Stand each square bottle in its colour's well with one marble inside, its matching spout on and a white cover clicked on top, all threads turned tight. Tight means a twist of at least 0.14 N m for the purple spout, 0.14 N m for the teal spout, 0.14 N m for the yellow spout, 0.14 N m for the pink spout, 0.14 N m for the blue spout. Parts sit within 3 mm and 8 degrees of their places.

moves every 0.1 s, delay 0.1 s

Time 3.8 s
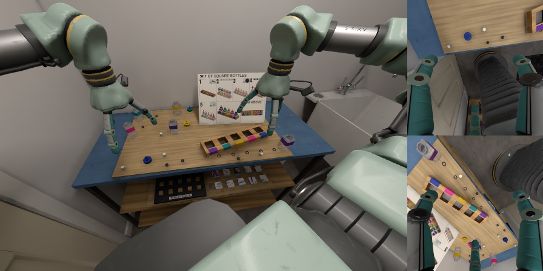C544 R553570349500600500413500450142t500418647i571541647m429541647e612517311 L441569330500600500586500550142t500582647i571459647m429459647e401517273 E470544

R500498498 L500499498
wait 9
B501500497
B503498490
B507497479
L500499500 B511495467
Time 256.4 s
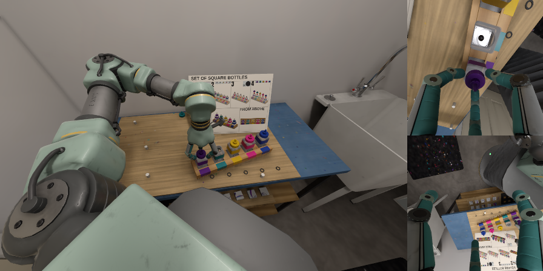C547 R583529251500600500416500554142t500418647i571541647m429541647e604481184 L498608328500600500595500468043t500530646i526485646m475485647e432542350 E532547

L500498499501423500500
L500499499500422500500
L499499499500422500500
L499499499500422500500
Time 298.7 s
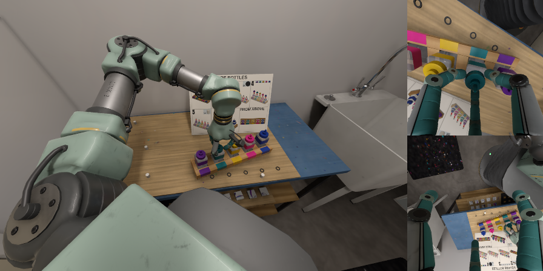C547 R583529251500600500416500554142t500418647i571541647m429541647e604481184 L516608335500600500468500405041t500529646i524486646m475485646e450532352 E532547

L499498500500427500500t500501500
L499499500500422500500
L499498500500420500500
L499499499500419500500
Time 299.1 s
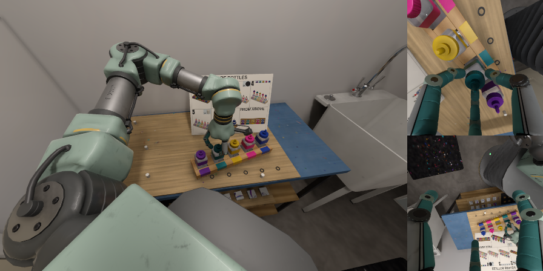C547 R583529251500600500416500554142t500418647i571541647m429541647e604481184 L516608335500600500545500411043t500530647i525486647m475485647e450536353 E532547

L499498499500419500500
L499499499500419500500
L499498499500419500500
L499498499501419500500
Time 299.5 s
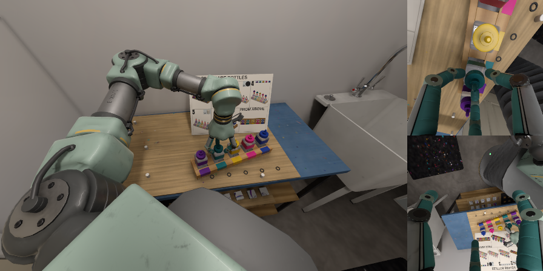C547 R583529251500600500416500554142t500418647i571541647m429541647e604481184 L516608335500600499594500466043t500530647i525486647m474485647e449540353 E532547

L499498499500419500500
L500498499500420500500
L500499499500420500500
L499499499500419501500
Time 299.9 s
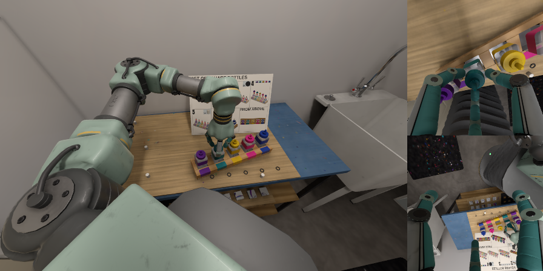C547 R583529251500600500416500554142t500418647i571541647m429541647e604481184 L516608335501600500587500549043t500530647i525486647m474485647e448545353 E532547

L499499499500419501500
L499498499500419501500
L499498499500419500500
L499498499500419500500
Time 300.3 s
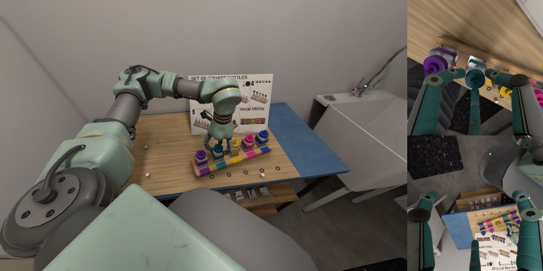C547 R583529251500600500416500554142t500418647i571541647m429541647e604481184 L516608335500600500519500598043t500530647i525485647m474485647e448551354 E532547

L499499499500420500500
L499499499500420500500
L500499499500420500500
L500499499500434500500
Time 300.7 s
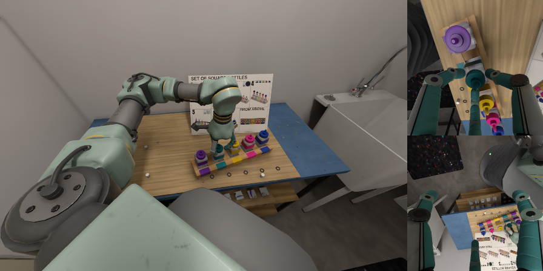C547 R583529251500600500416500554142t500418647i571541647m429541647e604481184 L516608335500600500438500579043t500530647i525485647m474485647e449557354 E532547

L500499499500457500500
hold
hold
hold
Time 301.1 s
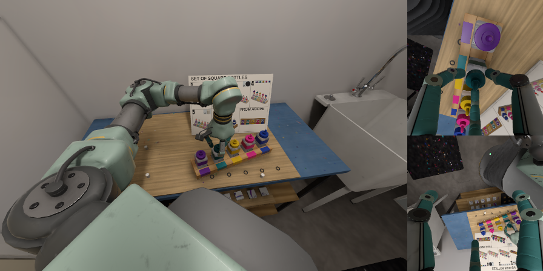C547 R583529251500600500416500554142t500418647i571541647m429541647e604481184 L516608335500600500409500541043t500530647i525485647m474485647e449562353 E532547

hold
Lt500499500i499500500m501501500
Lt500495500i496502500m504503500
L499498499500501500500
Lt500495500i496503500m504502500
L499498499500502500500t500495498i493504497m507504497
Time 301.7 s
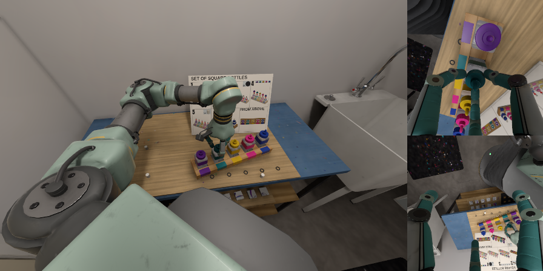C547 R583529251500600500416500554142t500418647i571541647m429541647e604481184 L516608335500600500409500541036t500526647i523487647m477487647e450562353 E532547

L499499500500503500500t500487495i483510492m517510492
L499500500500506500500t500482491i477514486m524514486
L499500500500517500500t500483493i479512489m521512489
L499501499500533500500t500484493i481511490
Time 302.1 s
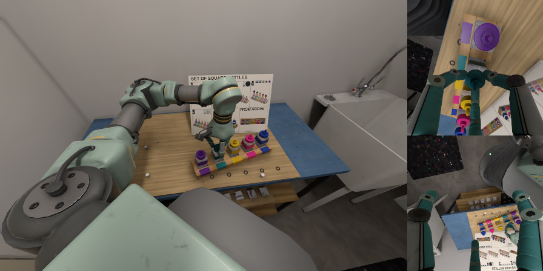C547 R583529251500600500416500554142t500418647i571541647m429541647e604481184 L516608335500600500411500545031t500524646i520488646m479489646e449561353 E532547

L500501499500547500500i481512490
L499501499500556500500
L500500499500559500500
L499500499500560500500
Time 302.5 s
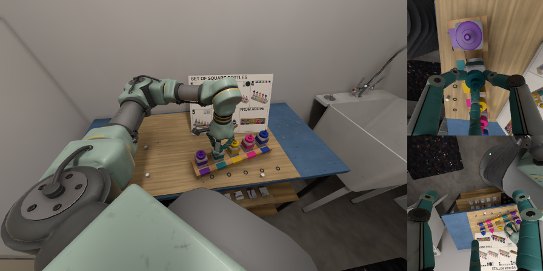C547 R583529251500600500416500554142t500418647i571541647m429541647e604481184 L516608335500600500441500581031t500524646i520488646m479489646e449557354 E532547

L499500499500560500500
L499499499500560499500
L499499499500560499500
L499499499500560499500
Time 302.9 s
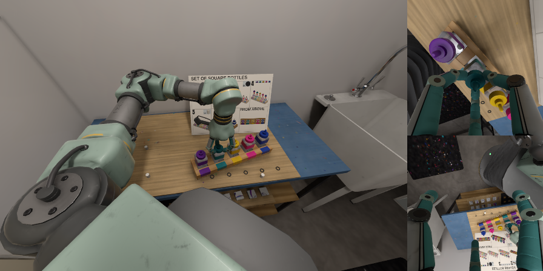C547 R583529251500600500416500554142t500418647i571541647m429541647e604481184 L516608335500600500501500600031t500524646i520488646m479489646e448552354 E532547

L499500499500560500500
L500500499500560500500
L500500499500560500500
L500500499500560500500
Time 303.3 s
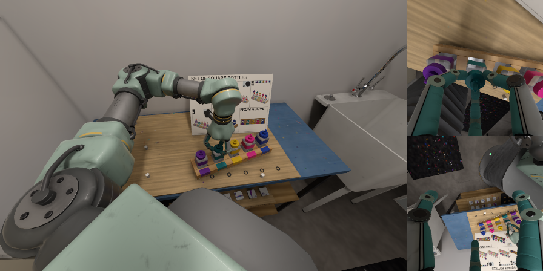C547 R583529251500600500416500554142t500418647i571541647m429541647e604481184 L516609335500600500561500579031t500524646i520488646m479489646e449548354 E532547

L499500499500560500500
L499500499500560499500
L499500499500560499500
L499499499500560499500
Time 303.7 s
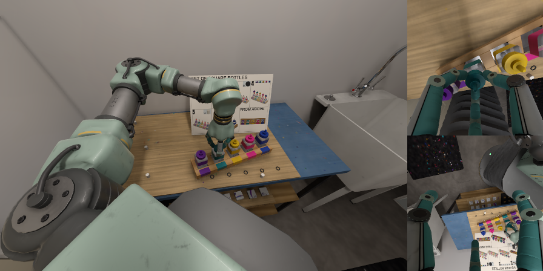C547 R583529251500600500416500554142t500418647i571541647m429541647e604481184 L516609335500600500594500535031t500524646i520488646m479489646e449545354 E532547

L500499499500561500500i482513490
L500500499500561500500
L500500499500560500500
L500499499500560500500
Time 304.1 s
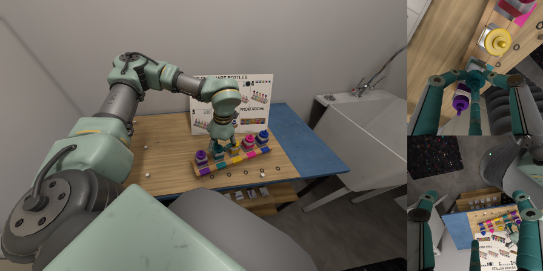C547 R583529251500600500416500554142t500418647i571541647m429541647e604481184 L516609335500600500596500471031t500524646i520488646m479488646e449541353 E532547

L499499499500560500500
L499500499500560500500
L499500499500560500500
L500499499500560499500
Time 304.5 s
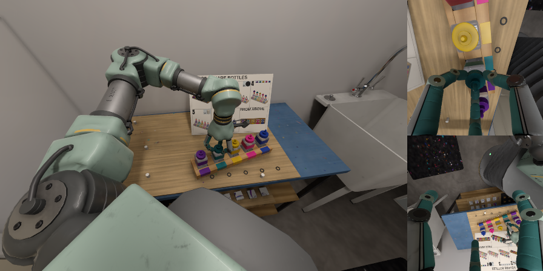C547 R583529251500600500416500554142t500418647i571541647m429541647e604481184 L516609335500600500560500420031t500524646i520488646m479488646e449537353 E532547

L500499499500561499500
L499499499500556500500
L499500499500541500500
hold
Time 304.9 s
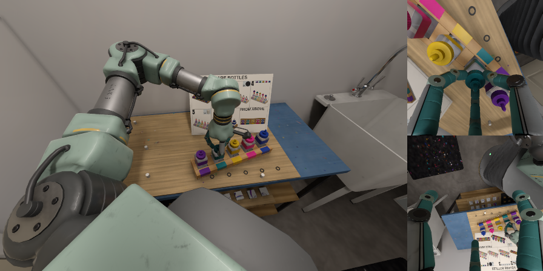C547 R583529251500600500416500554142t500418647i571541647m429541647e604481184 L516609335500600500493500400031t500524646i520488646m479488646e450534352 E532547

hold
hold
hold
hold
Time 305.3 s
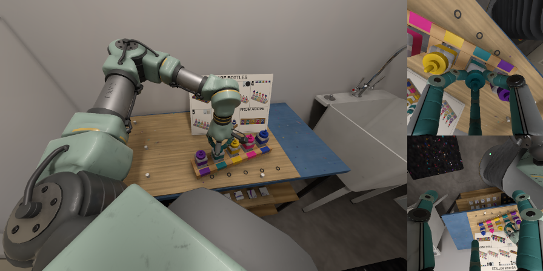C547 R583529251500600500416500554142t500418647i571541647m429541647e604481184 L516609335500600500480500402033t500525646i521488646m479488646e450533352 E532547

L499499499t500488495i487509494m514508493
Lt500497499i496503499m504503499
Lt500501500i501500500m499500500
Lt500502500i502499500m498499500
Lt500503500i503499500m497498500
Lm498499500
Li501499500
hold
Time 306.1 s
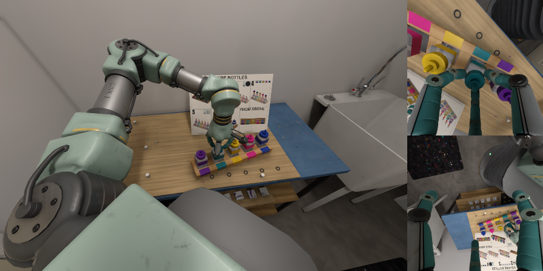C547 R583529251500600500416500554142t500418647i571541647m429541647e604481184 L516609335500600500480500402039t500528646i524486646m476486646e450533352 E532547

L500498499500495500500t500501500i501499500m499499500
L500498499500473500500
L500499499500449500500t500502500i502499500m499499500
L500499500500430500500m499499500
L499499500500421500500
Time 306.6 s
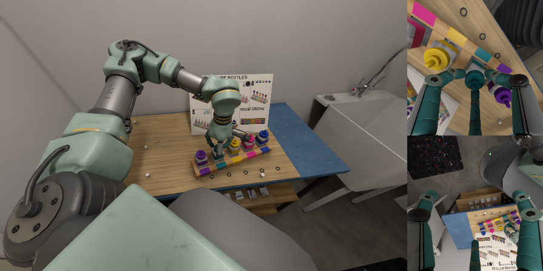C547 R583529251500600500416500554142t500418647i571541647m429541647e604481184 L516609335500600500510500401042t500529646i525485646m475486646e449536352 E532547

L499498500500418500500
L499498499500417500500
L499498499500416500500
L499499499500416500500
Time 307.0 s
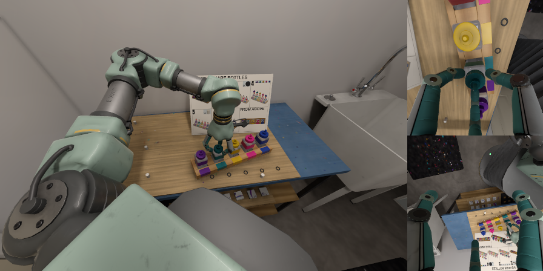C547 R583529251500600500416500554142t500418647i571541647m429541647e604481184 L516609335500600500576500435044t500530646i526485646m474485646e449539353 E532547

L500499499500416500500
L500499499500417501500
L500498499500417501500
L499498499500417501500
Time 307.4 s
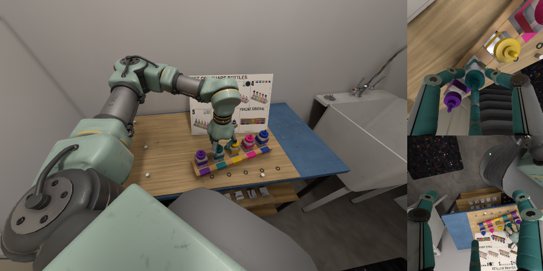C547 R583529251500600500416500554142t500418647i571541647m429541647e604481184 L516609335500600500596500529044t500530646i526485646m474485646e448546354 E532547

L499498499500416500500
L499499499500416500500
L499499499500416500500
L499499499500417501500
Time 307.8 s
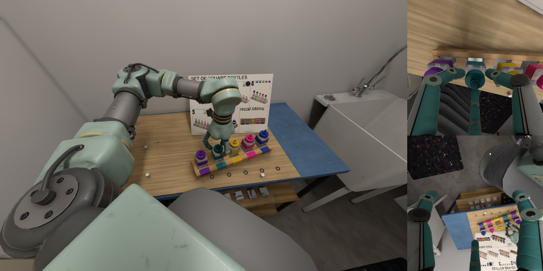C547 R583529251500600500416500554142t500418647i571541647m429541647e604481184 L516608335500600500538500593044t500530646i526485646m474485646e448552354 E532547

L500498499500417501500
L500498499500417501500
L500498499500416500500
L499499499500422500500
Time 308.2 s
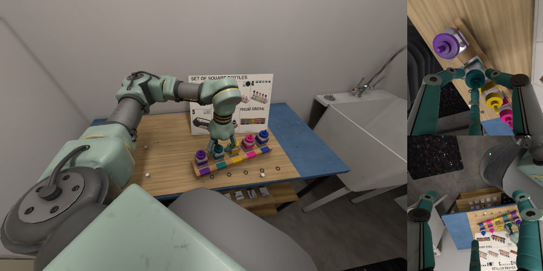C547 R583529251500600500416500554142t500418647i571541647m429541647e604481184 L516608335500600499452500588044t500530646i526485646m474485646e449558353 E532547

L499499499500443500500
hold
hold
hold
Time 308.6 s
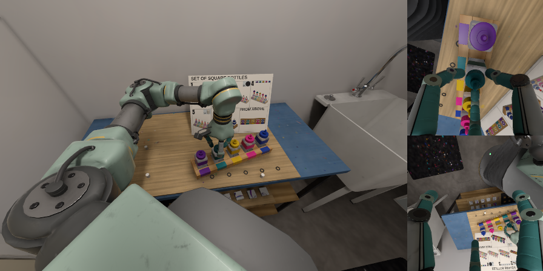C547 R583529251500600500416500554142t500418647i571541647m429541647e604481184 L516608335500600499412501547044t500530646i526485646m474485646e449562353 E532547

hold
hold
Lt500496500i497502500m504502500
hold
Lt500496500i497502500m504502500
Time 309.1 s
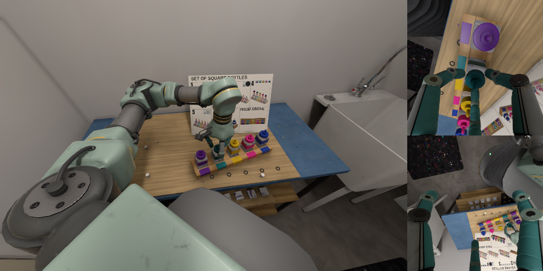C547 R583529251500600500416500554142t500418647i571541647m429541647e604481184 L516608335500600499410500544039t500527646i524486646m477486646e449562353 E532547

L500498499500501500500t500496500i497502500m503502500
L500499499500503500500t500499500i499500500m501501500
L499499499500505500500t500494497i491505496m509506496
L499500499501510500500t500488495i485509493m516510492
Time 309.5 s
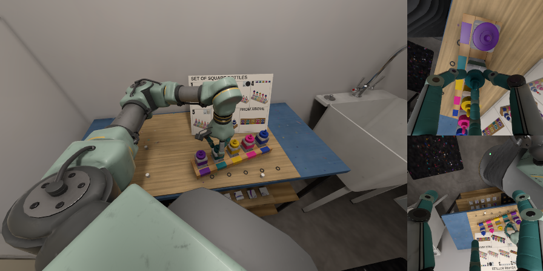C547 R583529251500600500416500554142t500418647i571541647m429541647e604481184 L516608335500600499411500546035t500526647i523487646m478487647e449562353 E532547

L499500499501525500500t500486494i482511491m519511490
L499500499501540500500t500486494
L499501500500552500500m518509491
L499501500500557500500i485510493m517508492
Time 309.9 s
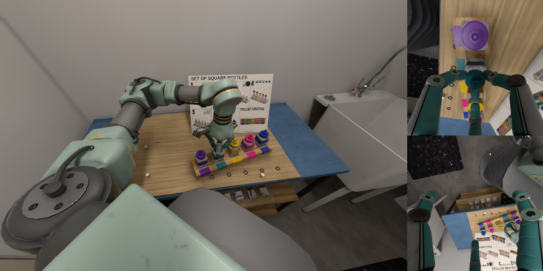C547 R583529251500600500416500554142t500418647i571541647m429541647e604481184 L516609335500600500426500568032t500524646i521488645m480489646e449561353 E532547

L499500500500559500500t500487495
L499500499500560500500
L499500499500560500500t500486494i483511491m518510491
L499500499500560500500t500487495i485510493m517509492
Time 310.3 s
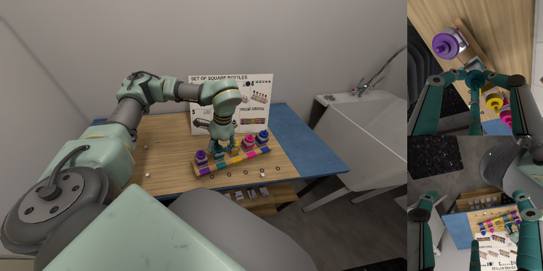C547 R583529251500600500416500554142t500418647i571541647m429541647e604481184 L516609335500600500488500599031t500524645i521488645m480488646e449554354 E532547

L500500499500560499500
L499500499500560499500t500486494i484511492m518510491
L499500499500560499500t500487495i485510493m517509492
L499499500500560500500t500485494i482512491m519510490
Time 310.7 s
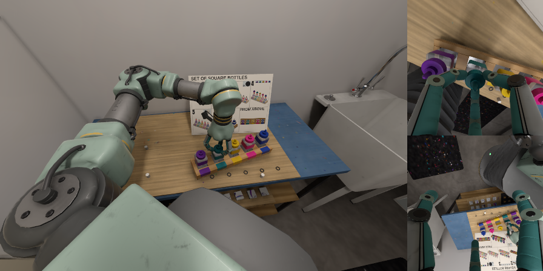C547 R583529251500600500416500554142t500418647i571541647m429541647e604481184 L516609335500600500543500590031t500524646i521488645m480488645e449551354 E532547

L499499500500560500500t500486494i484511492m518510491
L500499500500560500500t500484493i481512490m520511489
L500499499500560500500t500487495i485510493m516509492
L499500499500560499500
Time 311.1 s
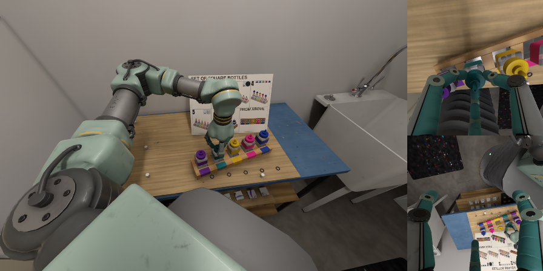C547 R583529251500600500416500554142t500418647i571541647m429541647e604481184 L516609335500600500588500547031t500524645i521488645m480488645e448547354 E532547

L499499499500560499500
L499500499500560499500
L500499499500560500500
L500500499500560500500
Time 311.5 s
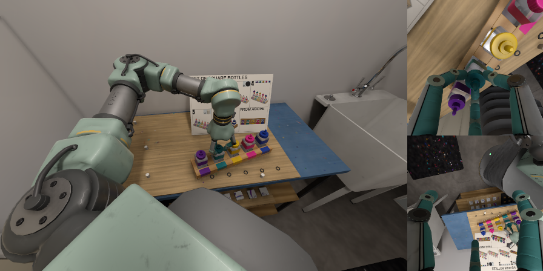C547 R583529251500600500416500554142t500418647i571541647m429541647e604481184 L516609335500600500599500485031t500524646i521488645m480488645e448543353 E532547

L500499499500560500500
L499500499500560500500
L500499499500560500500t500486494i484512492m518509491
L499500499500561500500t500484493i482514490m522510489
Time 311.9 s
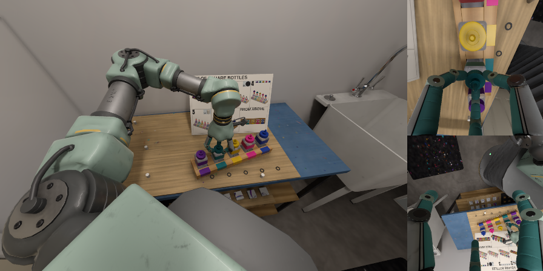C547 R583529251500600500416500554142t500418647i571541647m429541647e604481184 L516609335500600500564500423032t500524646i520487645m478490646e449538353 E532547

L499500499500558500500t500482492i481516488m525510487
L499500499500548500500t500481491i481518487m527510485
L499499499500497500500m528507486
L500498499i484523487m528503487
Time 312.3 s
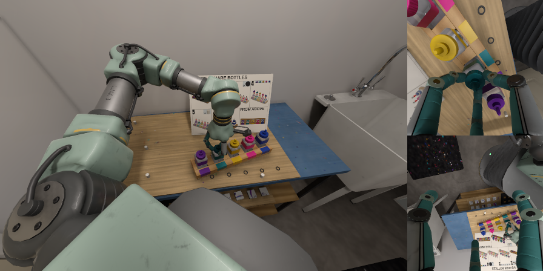C547 R583529251500600500416500554142t500418647i571541647m429541647e604481184 L516609335500600500521500402031t500523645i517483645m478495645e450536352 E532547

hold
hold
Li480522486m525504488
Lt500484493i482518489m521504491
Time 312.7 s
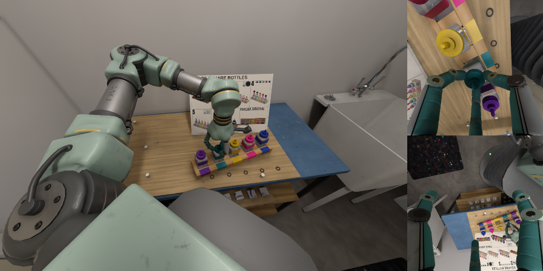C547 R583529251500600500416500554142t500418647i571541647m429541647e604481184 L516609335500600500540500408030t500524645i521486645m481492645e449537353 E532547

L500498500t500493498i492508497m509502497
L500497500t500501500i500499500m499500500
Lt500502500i501499500m498499500
L500496499500500500500t500503500i502499500m498498500
L499489499t500503500i503499500m498498500
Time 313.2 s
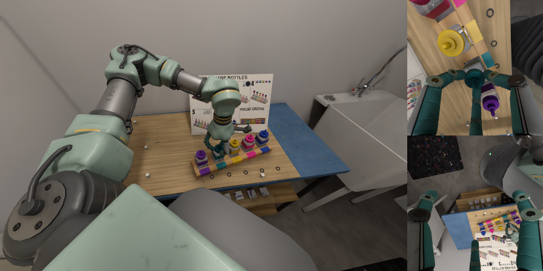C547 R583529251500600500416500554142t500418647i571541647m429541647e604481184 L516609335500600500540500408035t500526646i523484646m479491645e449537353 E532547

L499480498m498498500
L504470496500495500500t500502500i502500500m496497500
L511463492500490500500
L529469485500485500500t500502500i502501500m497496501
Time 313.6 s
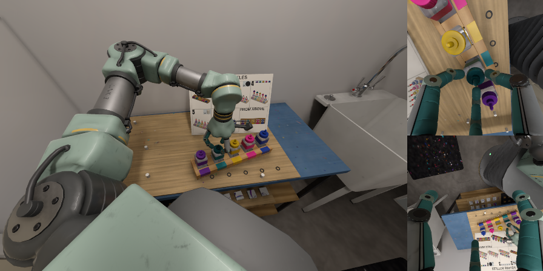C547 R583529251500600500416500554142t500418647i571541647m429541647e604481184 L517603335500600500542500409041t500529646i525484646m476489645e450532352 E532547

L548480478500484500500t500502500m498497501
L564499474500485500500m498497501
L573516472500488500500
L574530473500489500500
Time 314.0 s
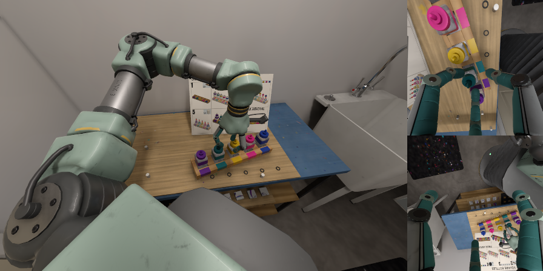C547 R583529251500600500416500554142t500418647i571541647m429541647e604481184 L528597330500600500554500416045t500531646i527484646m473485646e462530352 E532547

L572539474500490499500
L567546476500489499500i501500500
L560551479501488499500
L546550484501487499500
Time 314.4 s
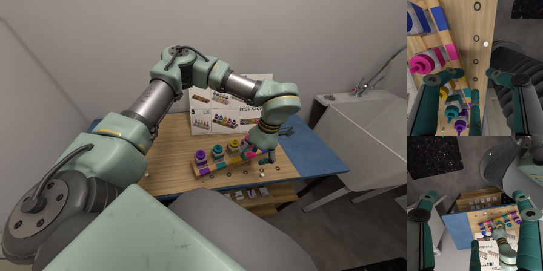C547 R583529251500600500416500554142t500418647i571541647m429541647e603481184 L553610321499600500565500424047t500531646i527484646m473485646e492541347 E532547

L531546490501486499500
L516533495500489499500
L506519498500493499500
hold
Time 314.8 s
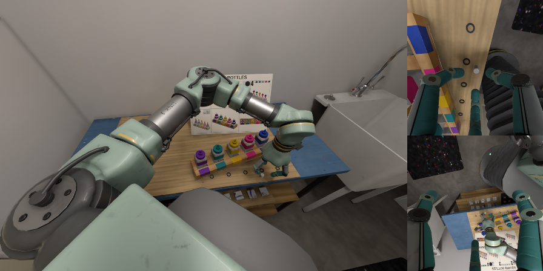C547 R583529251500600500416500554142t500418647i571541647m429541647e603481184 L563623318499600500574501433047t500531646i528484646m473485646e499549344 E532547

hold
hold
L499499499
Lt500499500i499501500m502501500
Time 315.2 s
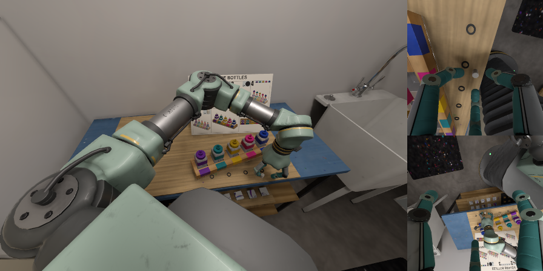C547 R583529251500600500416500554142t500418647i571541647m429541647e603481184 L564625318500600500576500435047t500531646i528484646m473485646e500551343 E532547

L498504499t500491500i491505500m508504500
L497510499t500496499i495503499m505503499
L496515498t500500501i499500500m501500500
L497518499t500496500i496502500m503502500
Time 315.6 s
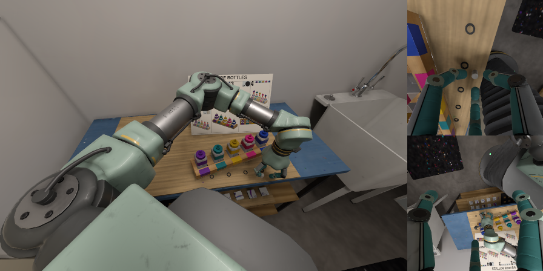C547 R583529251500600500416500554142t500418647i571541647m429541647e603481184 L564627318500600500576500435036t500527646i523487646m478487646e500552344 E532547

L497516499t500492498i491505497m509505497
L498513499t500499500i500500501m500500501
L499508499t500498499i498501499m502501499
Lt500491497i490506495m510506495
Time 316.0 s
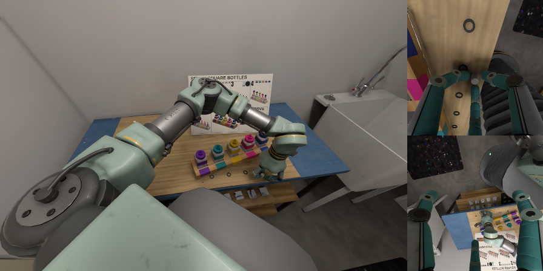C547 R583529251500600500416500554142t500418647i571541647m429541647e603481184 L563632317500600500576500435028t500523646i519489645m481489645e500555343 E532547

L499501500t500501500i499500500m501500500
Lt500495498i492505497m508505497
Lt500503502i503498503m497498503
Lt500494499i494503498m506503498
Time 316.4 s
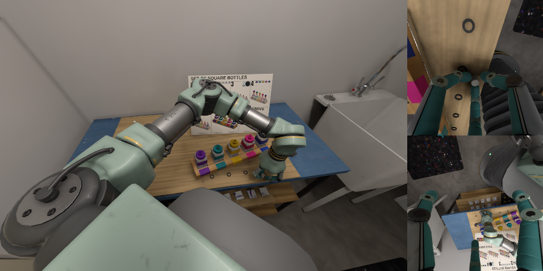C547 R583529251500600500416500554142t500418647i571541647m429541647e603481184 L563633317500600500576500435015t500518644i513493643m487493643e500556343 E532547

Lt500504502i506496503m494496503
Lt500504502
hold
L498498500
